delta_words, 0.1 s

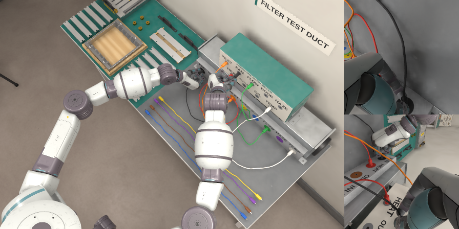R 126 1206 690, 73 47 50, -64 20 74, 0, tips 21 45 153, 25 68 156, 9 54 93. L -16 1428 865, 51 40 76, -55 -53 65, 0, tips 21 -43 153, 26 -71 154, 9 -56 79. Base. Camera 1479, -11 91 40, 99 12 0

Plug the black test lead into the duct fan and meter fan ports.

R right 5 down 3 away 4 tipaway 0 open 1t500502500i500499499m500500500 L right 5 down 4 away 6 tipaway 0t504468487i504530485 B500500500
